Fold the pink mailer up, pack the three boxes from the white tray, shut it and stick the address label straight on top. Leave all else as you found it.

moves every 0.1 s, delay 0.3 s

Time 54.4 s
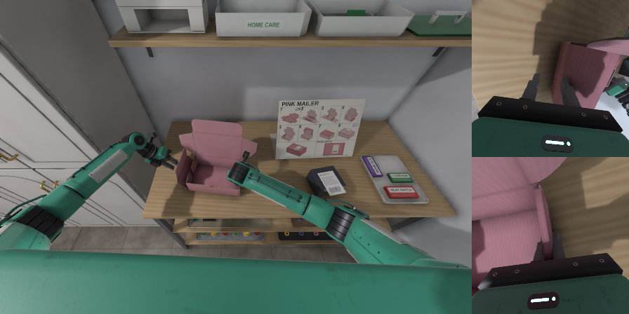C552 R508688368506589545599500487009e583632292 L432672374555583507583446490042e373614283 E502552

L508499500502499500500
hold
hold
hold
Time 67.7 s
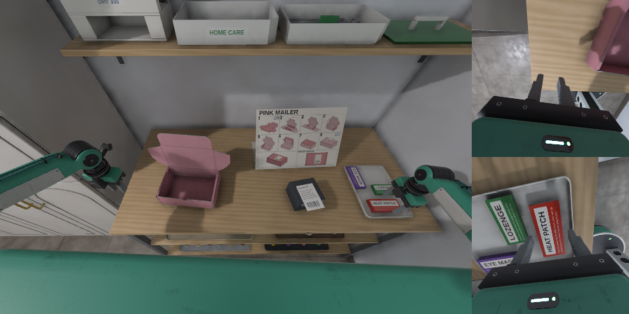C552 R667682331500600500500500400068e648605242 L387656336500600500599500488029e344579256 E502552

R500507499
hold
hold
R500499499500500500497
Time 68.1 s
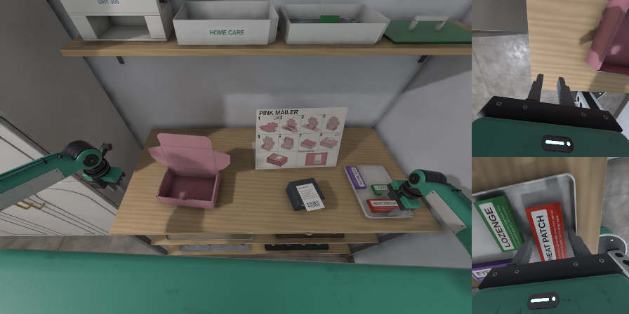C552 R668688331500600500500500400068e646608243 L387656336500600500599500488029e344579256 E502552

hold
R499499499501500500497
hold
R500499499500500500497
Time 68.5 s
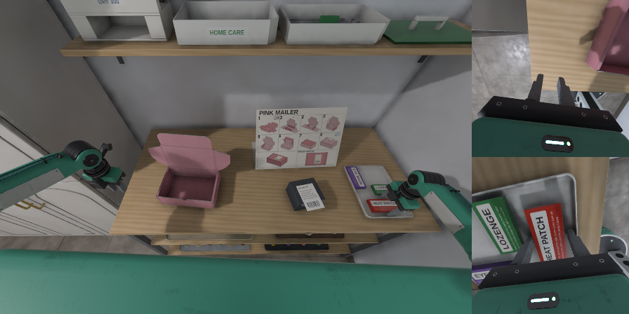C552 R668689331500600499500499400065e646609244 L387656336500600500599500488029e344579257 E502552

hold
R500499499500500500497
hold
R500499499500500500497
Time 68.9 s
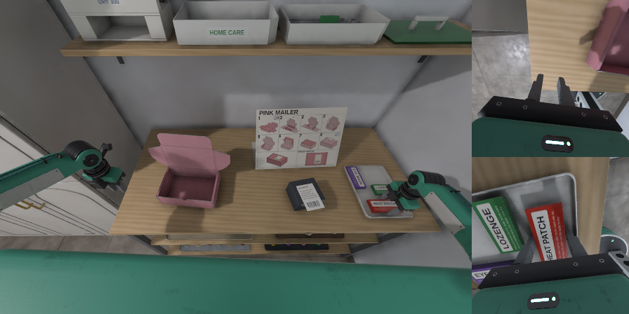C552 R668689331500600500500500400059e646609243 L387656336500600500599500488029e344579257 E502552

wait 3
Re504494502
Re509486504
Re511482505
Re510481506
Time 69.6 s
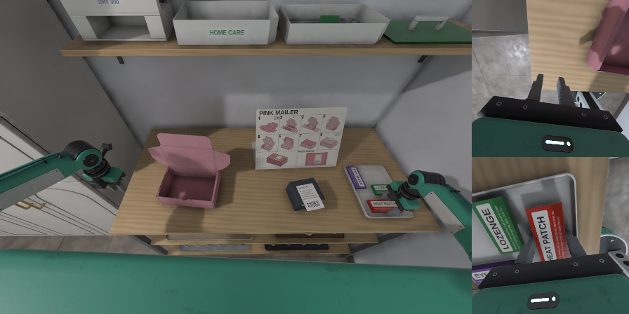C552 R668689331500600500500500400057e646609243 L387656336500600500599500488029e344579257 E502552

Re509481507
Re509481508
R499498499e508483507
R499484499e509481502
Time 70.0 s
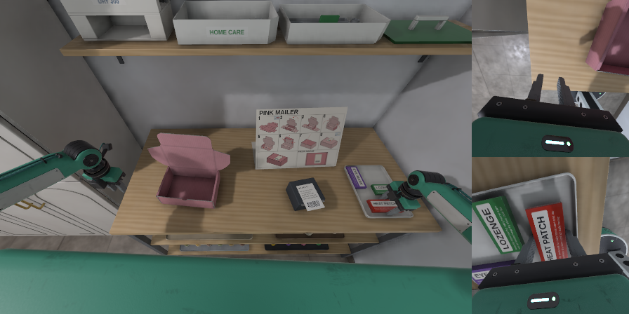C552 R668689331500600500500500400057e650602245 L387656336500600500599500488029e344579257 E502552

R500466499e511476496
R497455499
R491453499
R473461500
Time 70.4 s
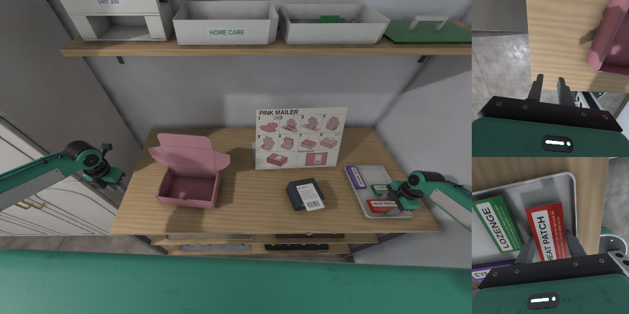C552 R667687331500600500500500400057e654593246 L387656336500600500599500488029e344579256 E502552

R454473501
R440484502500501500500
R435489503
R433492503500501501500
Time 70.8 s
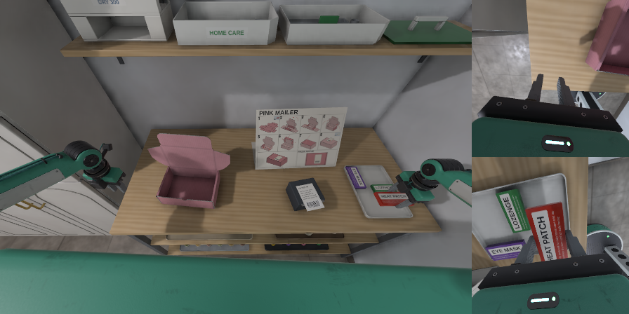C552 R662669331500600500499500400057e659582243 L387656336500600500599500488029e344579257 E502552

R434493502500501501500
R434494502
R433494502500501500500
R433495502e482530523
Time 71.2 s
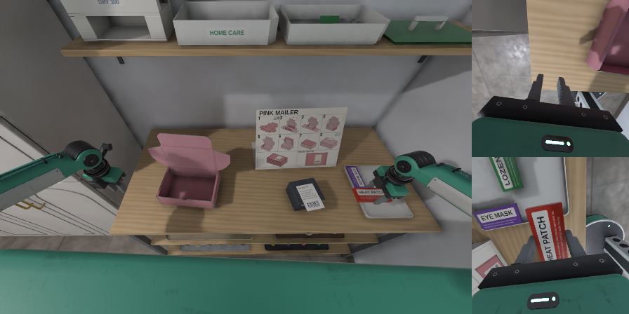C552 R636664332500600500498500400057e658586245 L387656336500600500599500488029e344579257 E502552

R434496501500501501500e480529525
R434497500500501501500
R434497500
R434498500500501500500
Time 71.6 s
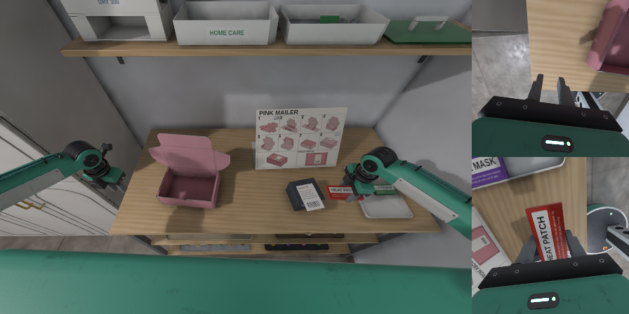C552 R607662334501600500497500400057e651597252 L387656336500600500599500488029e344579257 E502552

R434499500
R433499499500501501500e460528531
R434499499500501501500e458525531
R435499500e454524531
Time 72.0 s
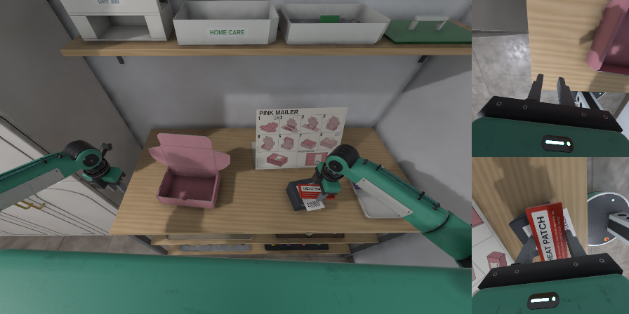C552 R579661334500600500495500400057e640611264 L387656336500600500599500488029e344579256 E502552

R435500500500501500500e450522529
R435499499e448519527
R435499499500501501500e447516525
R437499500500501501500e447512523
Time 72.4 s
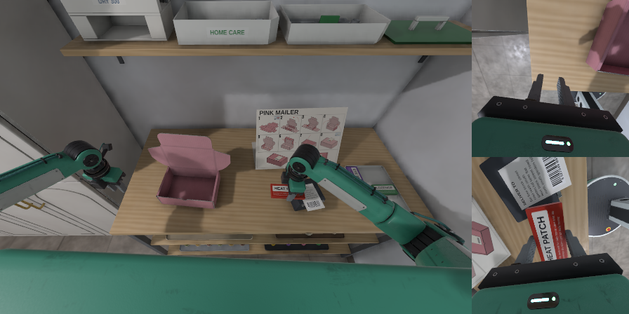C552 R550661335500600500494500400057e622622277 L387656336500600500599500488029e344579256 E502552

R439499501501501500500e447508522
R441500502501501500500e447505519
R443501503e448503517
R444500504500501501500e449500515
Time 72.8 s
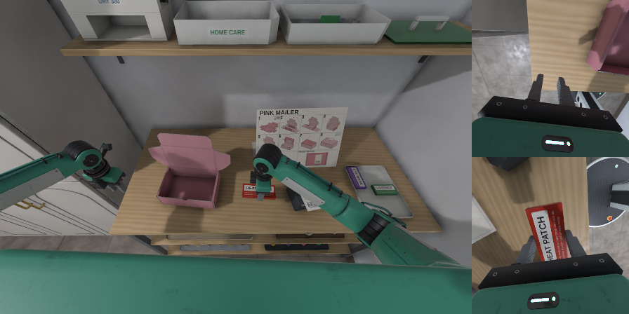C552 R523661335500600499492499400057e599629288 L387656336500600500599500488029e344579256 E502552

R445501504e449497513
R446501505e450494512
R447501505501501501500e450492511
R447501505e449490509
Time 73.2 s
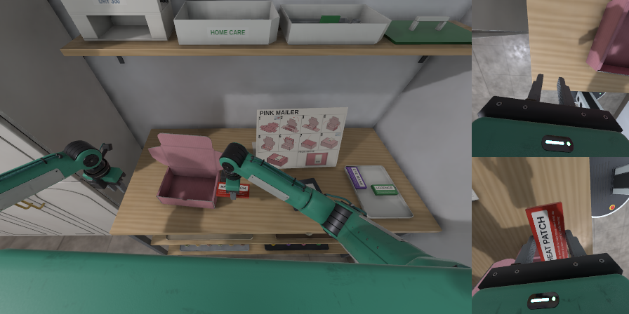C552 R497661337500600499491500400057e577630295 L388656336500600500599500488029e344579256 E502552

R446500505e448487507
R446501505500501500500e447484506
R448501505e448481504
R465500503
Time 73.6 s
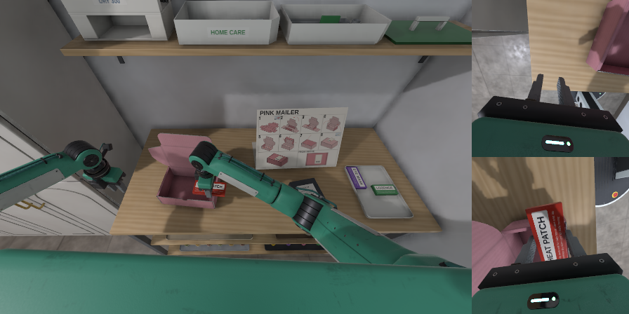C552 R474663339500600500490500401057e556627299 L388656336500600500599500488029e345579256 E502552

R487499501501500501500
R501499500
hold
hold
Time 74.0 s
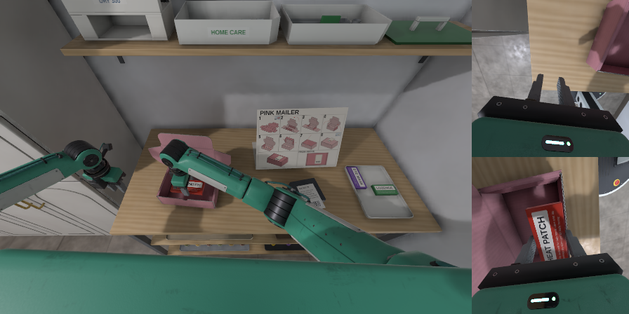C552 R453663342501600499489499401057e536621301 L388656336500600500599500488029e345579256 E502552

hold
R500499499
Re502492508
Re506488514
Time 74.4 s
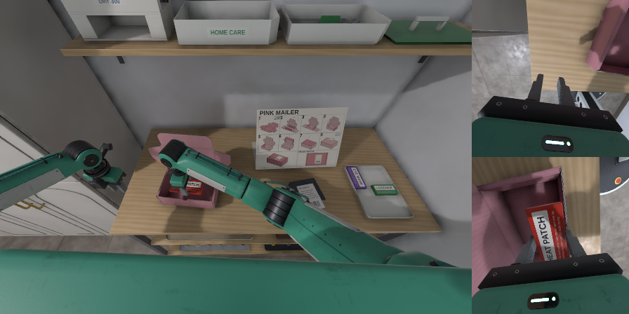C552 R453663342500600500489500401057e536621301 L388656336500600500599500488029e344579256 E502552

R501502503e503487514
R497512512e493488508
R493522517500499500500e485490502
R495532511e486497497
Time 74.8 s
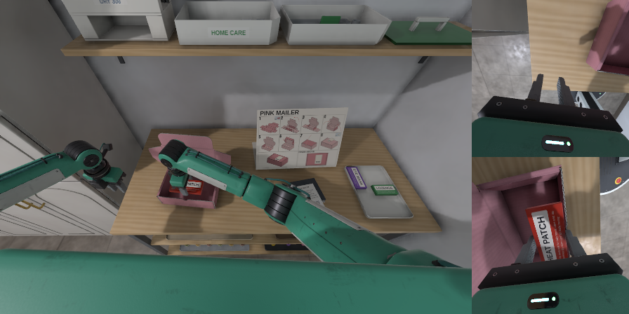C552 R453663342500600500489500401057e538619304 L388657336500600500599500488029e345579256 E502552

R499538503e492500497
R501539498e495497500
R502535498e494493503
R502525499e494492504
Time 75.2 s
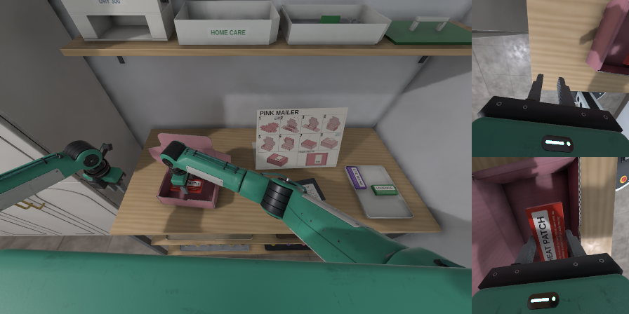C552 R451672348501600500489500401057e534615305 L388657336500600500599500488029e345579256 E502552

R501515500500500501513e494493503
R500506499e496496502
hold
hold
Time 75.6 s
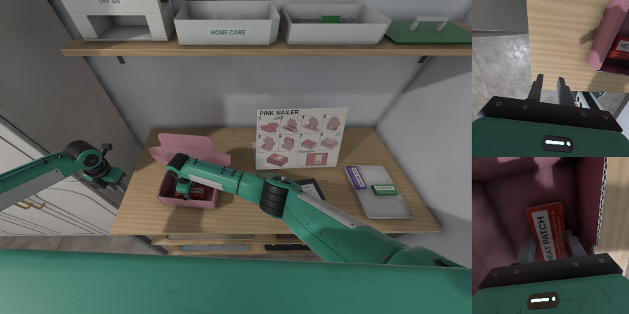C552 R451688348501600500489500401057e532614306 L388656336500600500599500488029e345579256 E502552

hold
hold
hold
hold
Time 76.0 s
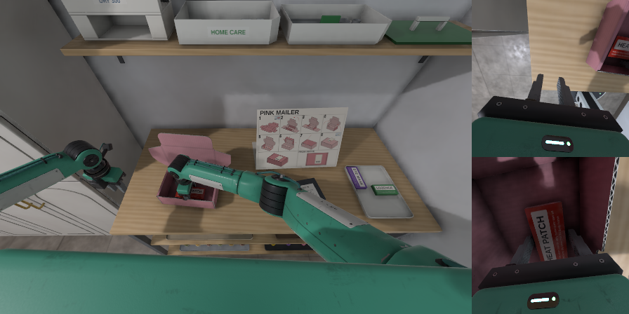C552 R451689348500600500489500401070e532613307 L388656336500600500599500488029e345579256 E502552

R502498498
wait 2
R501476499
R501452499
R503441499e512483518
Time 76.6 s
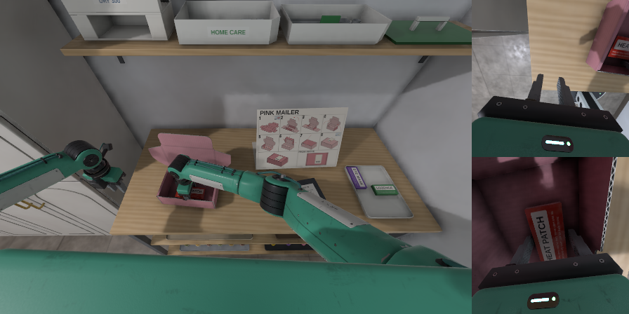C552 R451689347500600500489500401070e533613307 L388656336500600500599500488029e345579256 E502552

R509445498500498500500
R530460494500493499500
R552478489500488499500
R566491487500484500500e567505507
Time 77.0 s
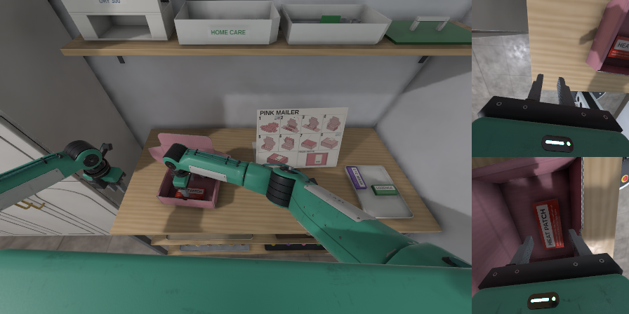C552 R452670347500600500490500401070e538609311 L388656336500600500599500488029e345579256 E502552

R570496486499483500500e570502503
R571498486499483500500e569499498
R570498487499483500500e567497494
R569498489499483499500e566493491
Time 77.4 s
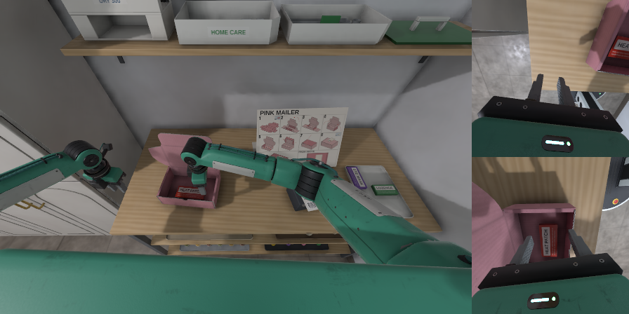C552 R473662343500600501508501400070e559609316 L388656336500600500599500488029e345579256 E502552

R570498492500483499500e564489488
R570499496500483500500e563485484
R570499500499483500500e561482482
R570499504499483500500e557480480
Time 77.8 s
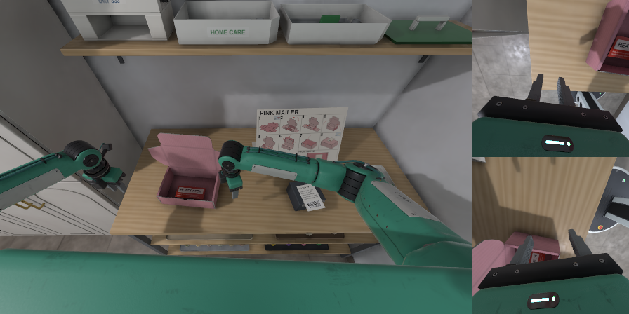C552 R502661339500600500533500405070e588608314 L388656336500600500599500488029e344579256 E502552

R570500508500484499500e552479477
R569500509500484499500e548478475
R568500509500484500497e545477473
R568500509500484500500e541478472
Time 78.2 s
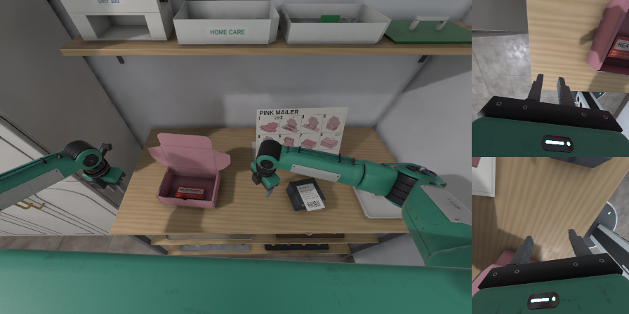C552 R531660340500600500555500417070e614600306 L387656336500600500599500488029e344579256 E502552

R569499509500484500500e536478471
R569499509500484500500e532479471
R568500509500484500500e528479473
R568500509500484500500
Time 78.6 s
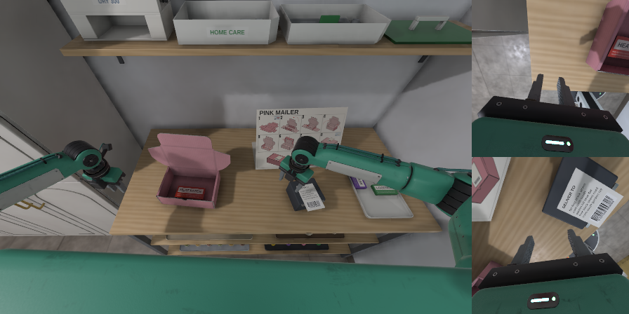C552 R560661344500600500573500432067e634591294 L387656336500600500599500488029e344578256 E502552

R568499510500484499500
R568499509500483499500
R568500509500483500500
R568500509500484500500
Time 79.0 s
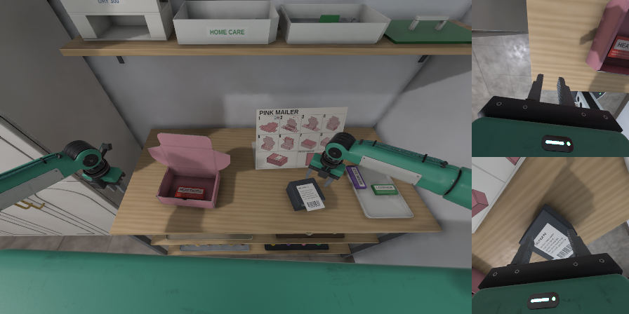C552 R589660348500600500587500451067e647582281 L387656336500600500599500488029e344579256 E502552

R567500509500484500500e508488488
R565502511501484500500
R561506513501485499500
R552514517500487499500
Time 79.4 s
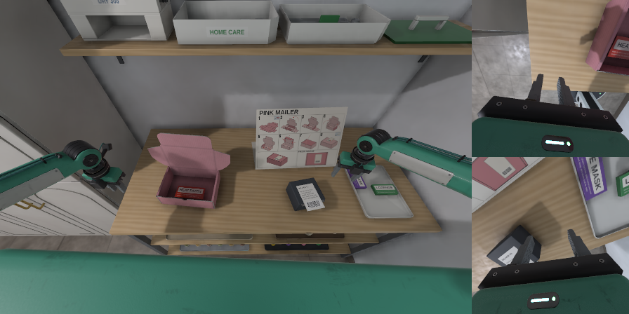C552 R618661352500600499596500473067e653576272 L387656336500600500599500488029e344579256 E502552

R542521521500490499500
R529530525500493499500
R519533525500495499500
R508522516
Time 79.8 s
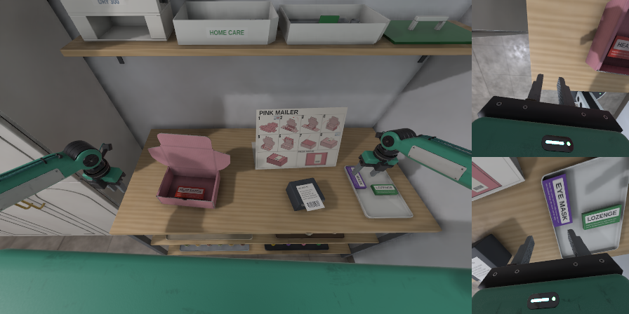C552 R643665359499600500600500493067e653576272 L387656336500600500599500488029e344579257 E502552

R501507505501499500500
hold
hold
hold
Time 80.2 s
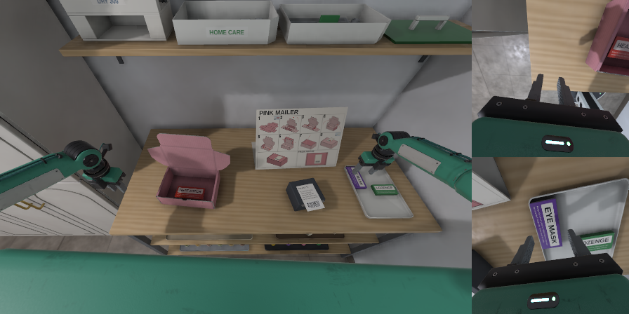C552 R650676367500600499600500499067e646583281 L387656335500600500599500488029e344579256 E502552

hold
R498500501
R498500501
hold
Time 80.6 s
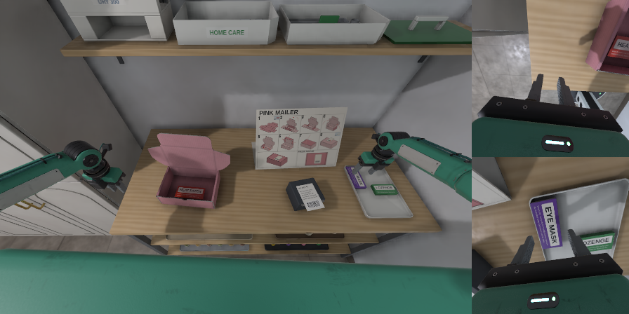C552 R650676367500600500600500500067e646583281 L387656336500600500599500488029e344579256 E502552

hold
R504508500
R509517501
R509520501
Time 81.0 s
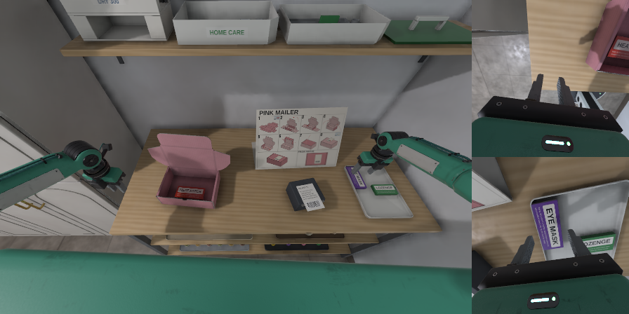C552 R650676367500600500600500500067e646584282 L387656336500600500599500488029e344579256 E502552

R507517500
R504513499
R502509498e494503507
hold
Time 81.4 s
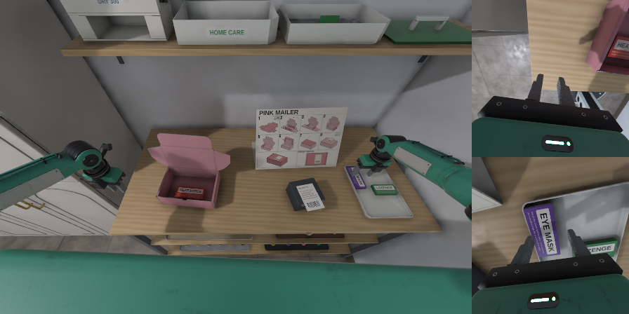C552 R653683368499600500600501500067e643587284 L387656336500600500599500488029e344579256 E502552

R500503499500500499500
hold
hold
R503503499
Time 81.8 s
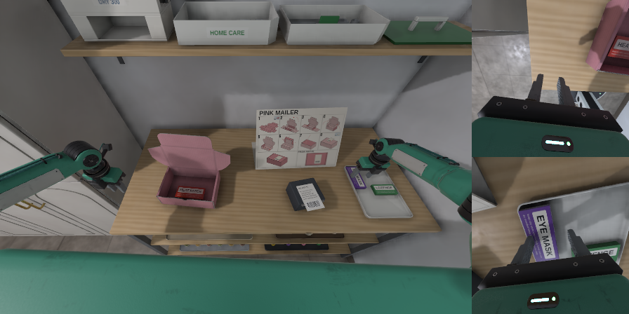C552 R654686368499600500600501500067e642589286 L387656336500600500599500488029e344579257 E502552

R507502498
R510502498
R510502497
R510502497
R510502497
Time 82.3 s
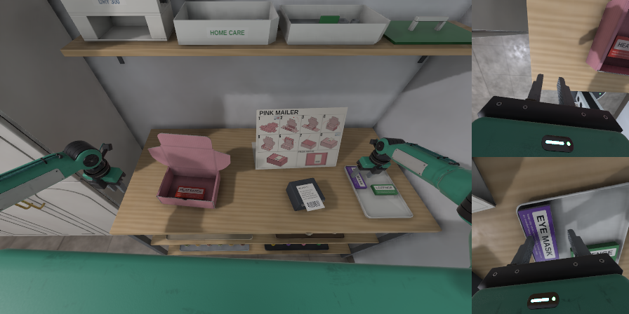C552 R655686368499600500600501500067e641589286 L387657336500600500599500488029e344579257 E502552

hold
hold
R501502498
hold
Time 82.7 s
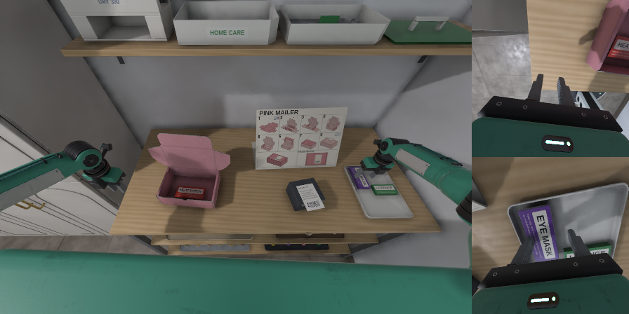C552 R659686368499600500600501500067e641589286 L387656336500600500599500488029e344579256 E502552

R502501498
R502497498
R500494498500500499497
R491493499
R484494499
R487497499
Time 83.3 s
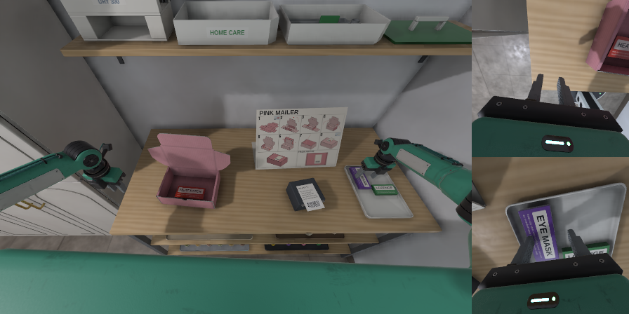C552 R659685367499600500600501500067e641589286 L387656336500600500599500488029e344579256 E502552

R495500499
R499506499
R500511499
R500512499
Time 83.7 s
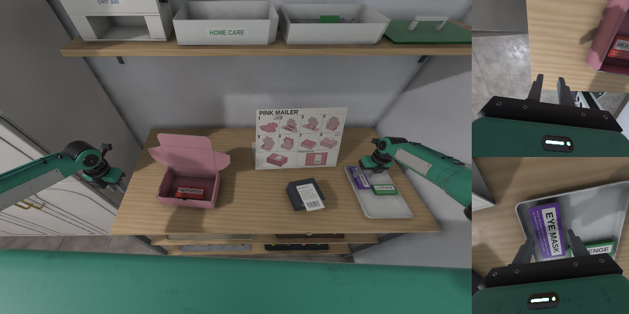C552 R655683367500600500600500500064e643587284 L387656336500600500599500488029e344579256 E502552

R500509500
R500504499
hold
hold
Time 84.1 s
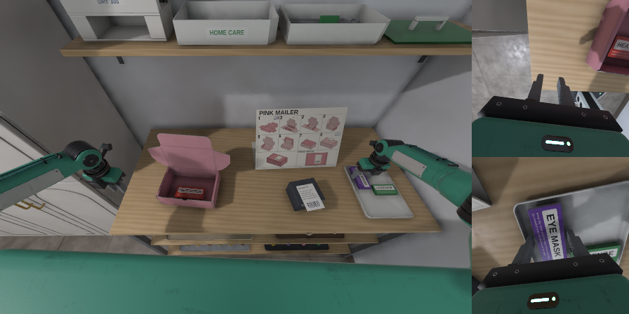C552 R654688367500600500600500500064e641590285 L387656336500600500599500488029e344579256 E502552

R500499499500500500497
hold
hold
R500499499500500500497
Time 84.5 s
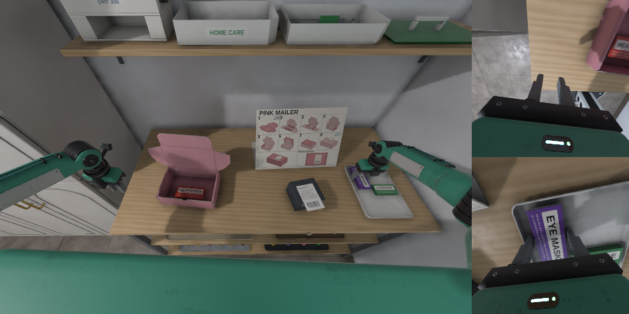C552 R655689367500600500600500500064e640591286 L387656336500600500599500488029e344579256 E502552

hold
R500499499500500500497
hold
R499499499500500500497
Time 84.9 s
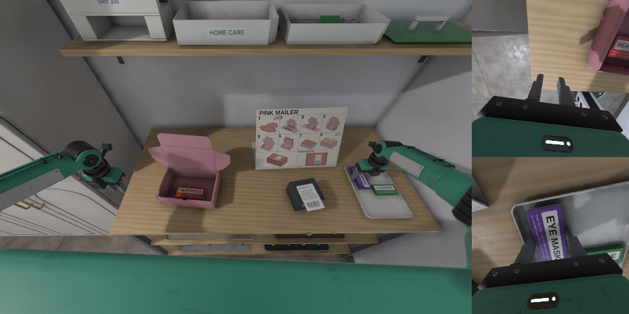C552 R655689367500600500600500500058e640591286 L387656336500600500599500488029e344579256 E502552

hold
hold
hold
hold
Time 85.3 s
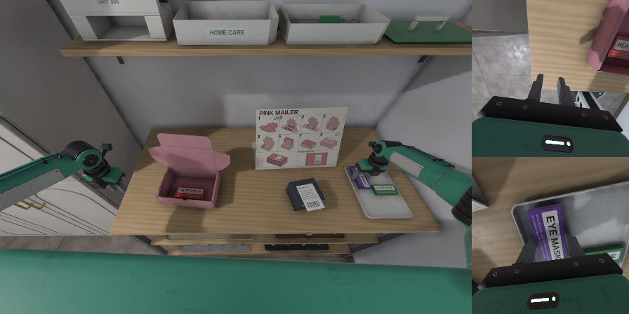C552 R654689367500600500600500500054e640591286 L387656336500600500599500488029e344579256 E502552

hold
hold
R501498498
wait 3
R500480499
R500460498
R499449496e520472486
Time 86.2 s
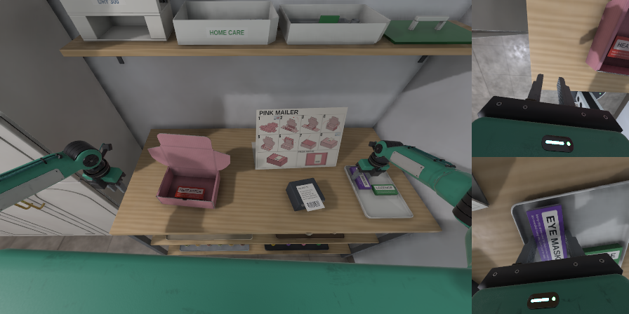C552 R655689367500600500600500500054e640590286 L387656336500600500599500488029e344579256 E502552

R494450490500501500500e520472484
R481457478500504500500
R466467468500508500500
R450480469500512501500
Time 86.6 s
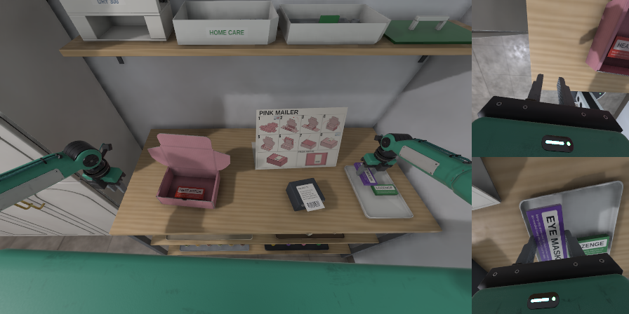C552 R654676367500600500600500500054e646583281 L387656336500600500599500488029e344578256 E502552

R439490477500514501500
R432497484499516501500
R430499489499516501500e493506513
R430500490500516500500e491508516
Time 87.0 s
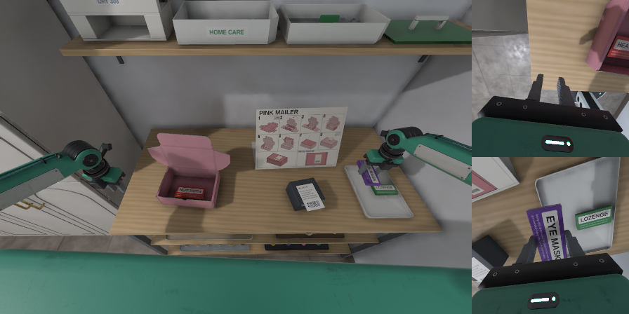C552 R641661356501600501599500489054e655574270 L387656336500600500599500488029e343578256 E502552

R431499489500516500500e489511518
R431499488500516501500e485514523
R432499489500516501500
R432499489500517500500
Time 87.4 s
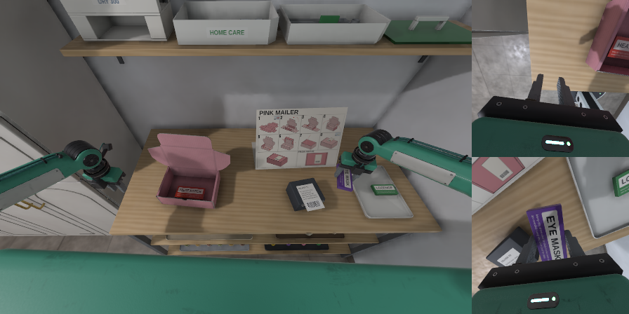C552 R613661351501600500594499466054e653576272 L387656336500600500599500488029e344579256 E502552

R432500489499517500500
R432499489500516501500e471519531
R432499489500516501500
R433499489500516500500
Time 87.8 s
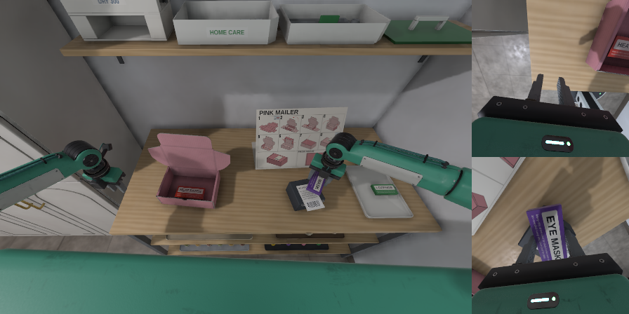C552 R583661347501600500583500444054e646583282 L387656336500600500599500488029e344579256 E502552

R432499489500516500500
R432499490500516501500e454522530
R433499490500516501500e451520528
R434499490500516500500e448520525
